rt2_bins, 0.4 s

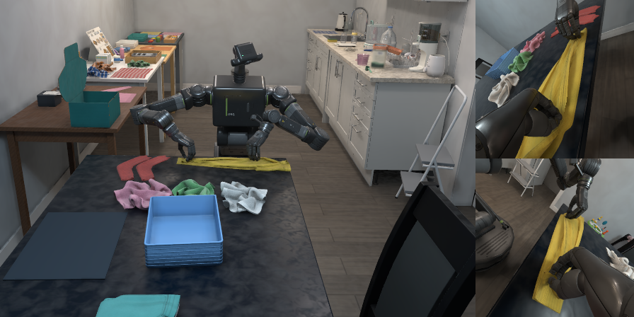R 461 -258 779, 0 0 -100, 4 100 0, 0, tips 16 44 122, 21 58 125, 4 56 124, -13 54 122, -27 56 109. L 442 66 777, 0 0 -100, -70 71 0, 0, tips 14 -48 123, 22 -53 126, 4 -51 125, -13 -47 122, -28 -49 109. Base. Camera 2601 -64 1632, -93 2 -37, 2 100 2

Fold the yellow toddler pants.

0 128 123 128 128 128 128 203 127 121 129 129 133 129 127 132 129 128 131 128 128 131 128 128 128 128 128 128 128 255 128 128 128 128 128 128 128 128 128 128 128 128 128 128 128 128 128 128
